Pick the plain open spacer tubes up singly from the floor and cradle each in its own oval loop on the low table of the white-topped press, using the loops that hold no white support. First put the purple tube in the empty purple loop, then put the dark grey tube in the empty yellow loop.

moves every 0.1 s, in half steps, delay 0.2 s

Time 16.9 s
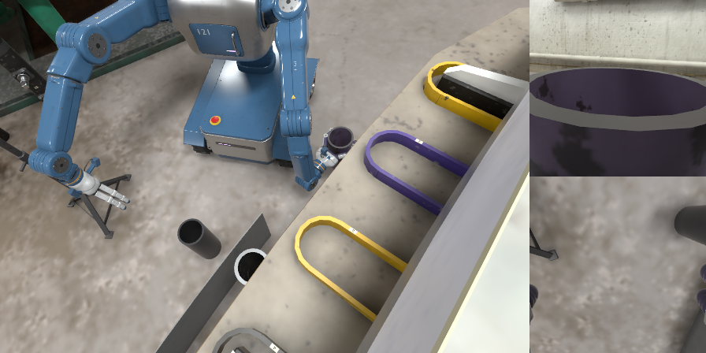C562 R339710346500600501595500468126t500425646i512574647m488574647e363620420 L544765426569485571571500430075t500548645i512456646m488456645e497694400

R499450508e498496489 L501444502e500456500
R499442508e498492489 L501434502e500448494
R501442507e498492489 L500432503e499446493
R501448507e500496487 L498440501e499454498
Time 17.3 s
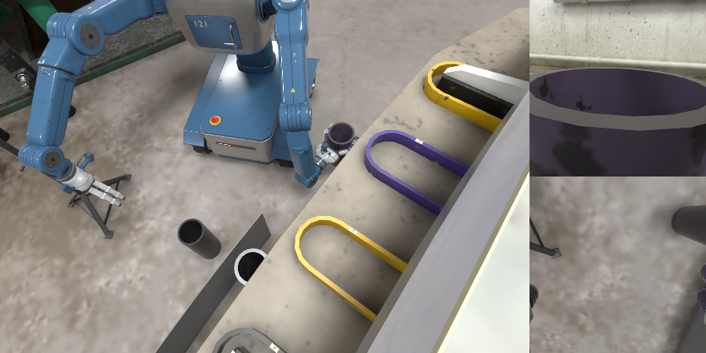C562 R339700346500600501595500468126t500425646i512574647m488574647e363611421 L544755426569485571571500430075t500548645i512456646m488456645e497683399

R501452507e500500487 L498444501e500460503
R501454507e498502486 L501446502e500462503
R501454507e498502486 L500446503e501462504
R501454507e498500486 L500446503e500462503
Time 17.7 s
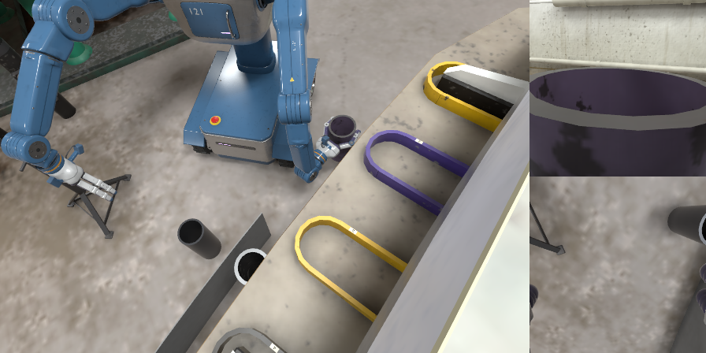C562 R339689346500600501595500468126t500425646i512574647m488574647e363600421 L544745425569485571571500430075t500548645i512456646m488456645e497673399

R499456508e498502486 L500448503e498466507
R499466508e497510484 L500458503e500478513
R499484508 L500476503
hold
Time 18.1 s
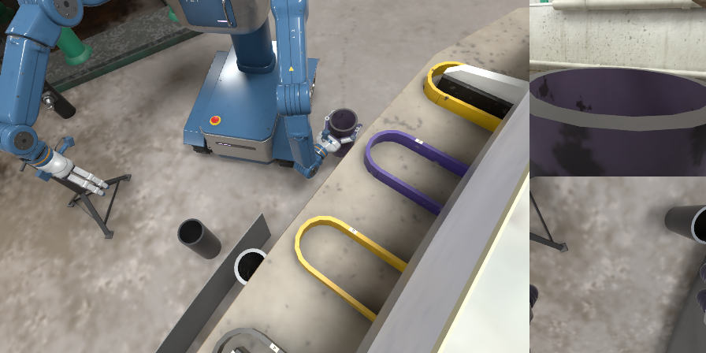C562 R339681346500600500595500468126t500425646i512574647m488574647e363591421 L544736426569485571572500430075t500548645i512456646m488456645e497665400

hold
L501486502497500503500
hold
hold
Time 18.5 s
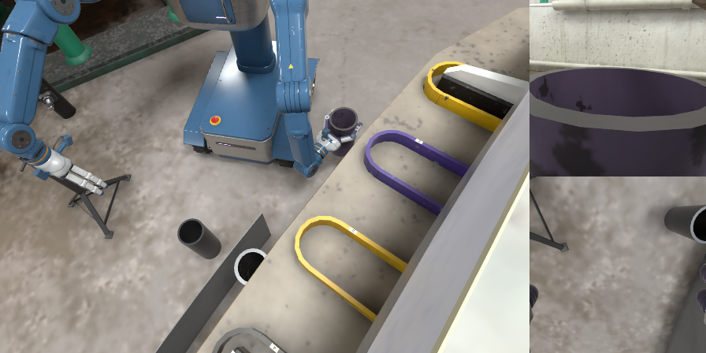C562 R339681346500600500595500468126t500425646i512574647m488574647e363590421 L544736425569486571571500430075t500548645i512456646m488456645e497664400

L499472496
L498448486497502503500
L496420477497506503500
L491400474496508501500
